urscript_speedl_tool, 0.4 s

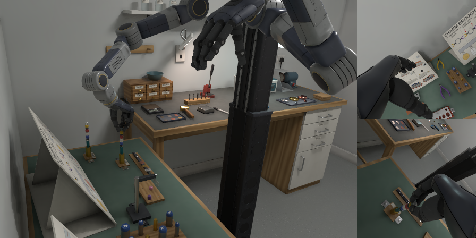R -203 455 1049, 0 100 0, 66 0 75, 3, tips 16 37 124, 24 55 125, 6 56 126, -10 40 60, -21 40 54. L 94 103 616, 0 100 0, 88 0 47, 96, tips 15 12 123, 21 -106 124, 4 -106 125, -13 -107 122, -28 -104 102. Base. Camera 617, 2 36 93, 100 -5 0

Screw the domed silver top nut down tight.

speedl(in_tool([0.003, 0.003, 0.003, -0.01, 0.00, 1.90]), a=5) # right
rq_move(255) # right
set_thumb([0.000, 0.000, 0.000]) # right
set_index([0.000, 0.000, 0.000]) # right
set_middle([0.000, 0.000, 0.000]) # right
set_ring([0.000, 0.002, -0.003]) # right
set_little([-0.001, 0.001, -0.003]) # right
speedl(in_tool([0.001, 0.000, 0.000, 0.00, 0.00, 0.00]), a=5) # left
rq_move(0) # left
set_thumb([0.000, 0.000, 0.000]) # left
set_index([0.000, 0.000, 0.000]) # left
set_middle([0.000, 0.000, 0.000]) # left
set_ring([0.000, 0.000, 0.000]) # left
set_little([0.000, 0.000, 0.000]) # left
set_base([0.000, 0.000, 0.000])
